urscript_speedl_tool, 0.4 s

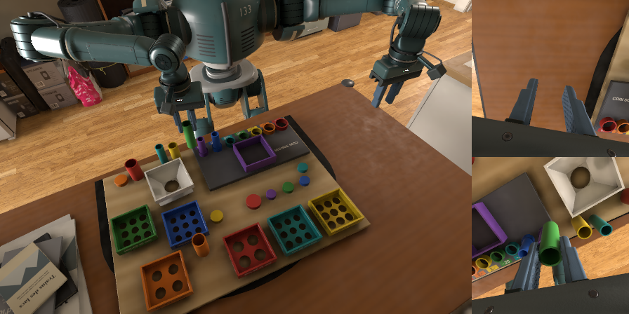R -155 492 513, 0 100 0, -99 0 -16, 25. L 375 486 580, 1 100 0, -95 1 -30, 33. Base. Camera 683, -4 77 63, 100 5 0

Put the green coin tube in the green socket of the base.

speedl(in_tool([-0.093, -0.209, 0.011, 0.00, 0.00, 0.00]), a=5) # right
rq_move(255) # right
speedl(in_tool([0.000, 0.000, 0.000, 0.00, 0.00, 0.00]), a=5) # left
rq_move(179) # left
set_base([0.000, 0.000, 0.000])
